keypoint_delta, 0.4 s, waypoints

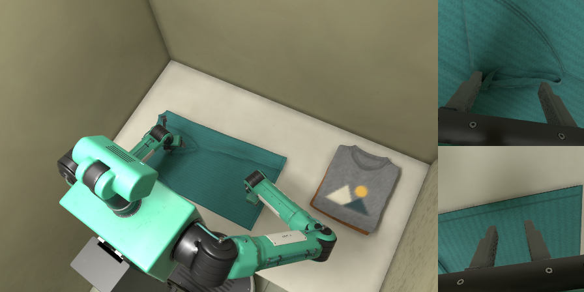R -54 1712 563, 0 100 0, -51 0 -86, 36. L -435 1718 846, 8 97 23, 99 -5 -12, 76. Base. Camera 1792, -12 89 43, 99 13 0

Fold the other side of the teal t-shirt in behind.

R449513413500500499499499499 L548500554480512470480502423
